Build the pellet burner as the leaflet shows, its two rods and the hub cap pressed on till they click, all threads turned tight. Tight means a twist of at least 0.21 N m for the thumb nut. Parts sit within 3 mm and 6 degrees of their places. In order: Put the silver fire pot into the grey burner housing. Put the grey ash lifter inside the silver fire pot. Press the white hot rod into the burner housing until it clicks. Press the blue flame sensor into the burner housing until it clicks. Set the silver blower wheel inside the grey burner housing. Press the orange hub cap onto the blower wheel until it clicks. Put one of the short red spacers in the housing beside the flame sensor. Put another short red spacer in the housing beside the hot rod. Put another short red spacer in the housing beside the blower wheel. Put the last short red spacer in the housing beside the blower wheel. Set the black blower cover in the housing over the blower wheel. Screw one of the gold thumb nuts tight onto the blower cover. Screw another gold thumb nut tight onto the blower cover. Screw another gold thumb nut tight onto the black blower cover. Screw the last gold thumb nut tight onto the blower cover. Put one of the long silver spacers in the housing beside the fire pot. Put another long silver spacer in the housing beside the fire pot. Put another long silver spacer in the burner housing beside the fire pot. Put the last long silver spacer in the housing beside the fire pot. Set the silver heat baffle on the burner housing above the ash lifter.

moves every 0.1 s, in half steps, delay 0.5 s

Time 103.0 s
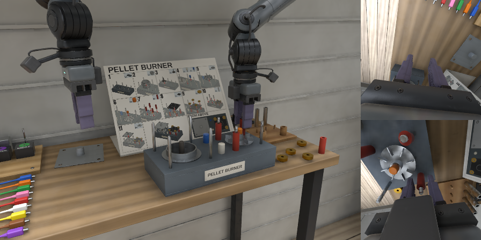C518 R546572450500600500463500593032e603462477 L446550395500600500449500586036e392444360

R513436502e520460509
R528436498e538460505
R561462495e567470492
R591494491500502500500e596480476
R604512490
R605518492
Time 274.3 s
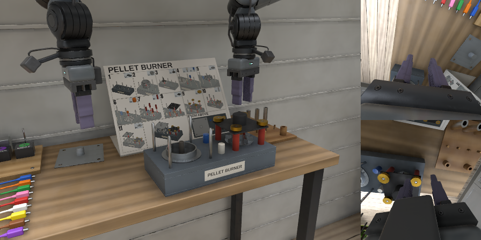C518 R546555458500600500570500572041e613461475 L446550395500600500449500586036e392444360

R508532553503474500500
R504536519
R499524501500498500500
R500508500
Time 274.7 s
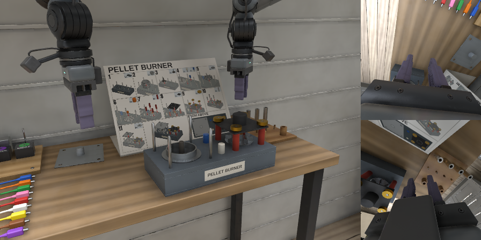C518 R550558481500600499542501591030e616457476 L446550395500600500449500586036e392444360

hold
hold
hold
R500500500500496500500
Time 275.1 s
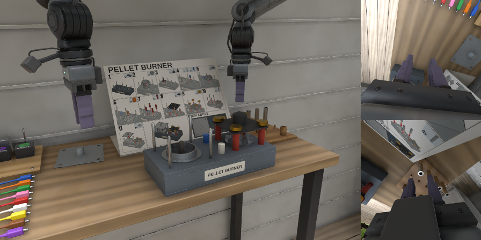C518 R552564493500600500523500597030e612457477 L446550395500600500449500586036e392444360

R500502500500482500500
R499504499500462500500
R500510497500442500500
R500518497500432500500
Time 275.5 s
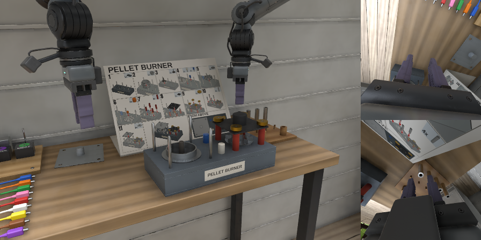C518 R552565493500600500523500597030e612458477 L446550395500600500449500586036e392444360

R499538499500452500500
R499556499500482500500e475522499
R501554499
R500538500501500501478
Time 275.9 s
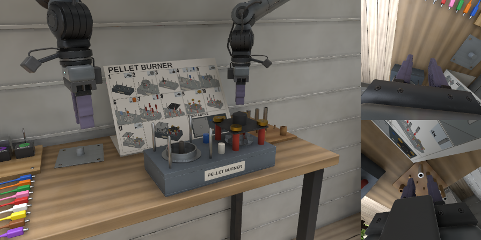C518 R551566493500600499508501600030e612458477 L446550395500600500449500586036e392444360

R500520500
hold
hold
R500500500
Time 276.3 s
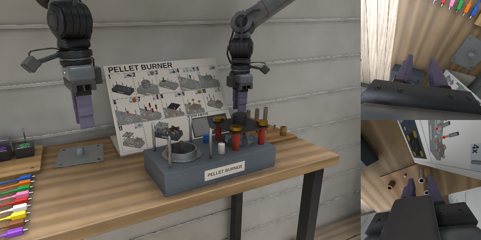C518 R551574493500600499474501597030e608460477 L446550395500600500449500586036e392444360

hold
hold
hold
R500476500
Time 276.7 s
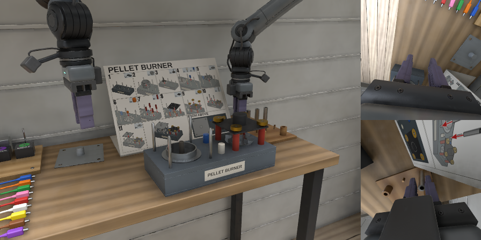C518 R552579493500600500474500597021e607463476 L446550395500600500449500586036e392444360

R497452497
R478440480
R457440458500498500500
R440450439
R430462431499498499500e450496511
R427470429499498499500e439500511
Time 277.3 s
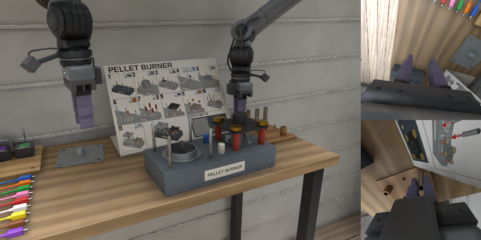C518 R551579493500600500474500597015e607462477 L446550395500600500449500586036e392444360

R427470429e436502508
R429470427500498500500
R427470429
R426472427500498500500e416492502
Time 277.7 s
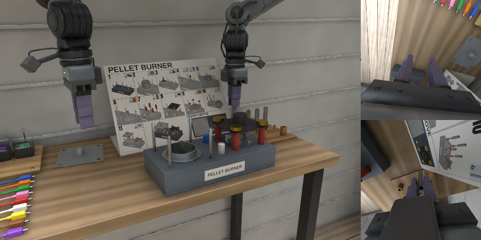C518 R543565484499600500474500596015e607458478 L446550395500600500449500586036e392444360

R427472426e404476500
R429470427499498499500e400466496
R427470429e396460488
R427470429500498500500e399462480
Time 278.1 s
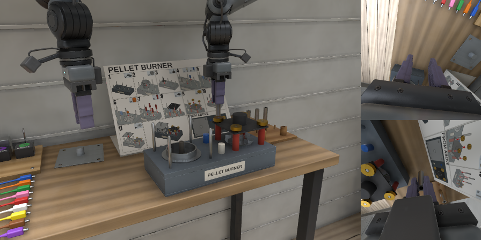C518 R527558469500600500472500596015e593458480 L446550395500600500449500586036e392444360

R429470427e403462473
R429470427499498501500e402464463
R427470429e415480459
R428472430500498500500e419490452
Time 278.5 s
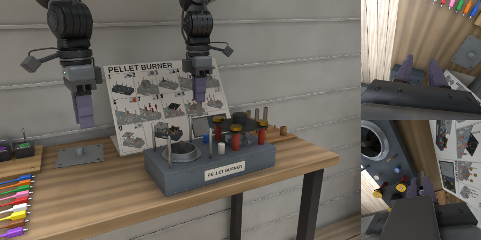C518 R513553454500600500471500596015e572454480 L446550396500600500449500586036e392444360

R434476433500498500500
R456498453
R479520478
R495520494
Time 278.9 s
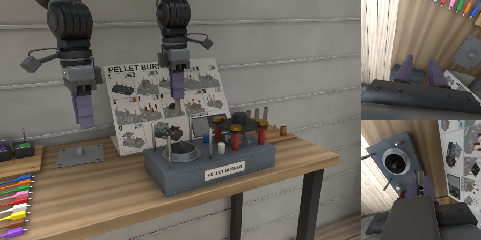C518 R497546438500600500470500595015e550446474 L446550395500600500449500586036e392444360

hold
R499500501
hold
R500500500
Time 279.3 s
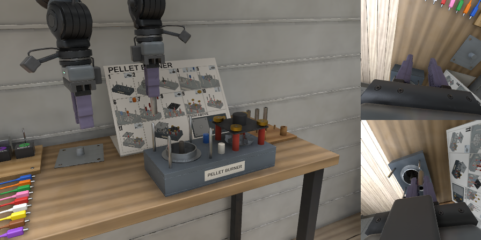C518 R481541423500600500469500595015e535445464 L446550395500600500449500586036e392444360

R500504500
R501510501
R501512501499500501500
R500510500
R500510500
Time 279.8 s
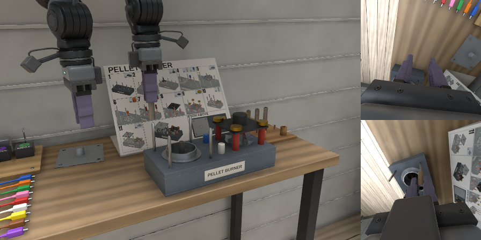C518 R480544422500600500469500595015e534447463 L446550396500600500449500586036e392444360

R500510500
R500508500
hold
hold
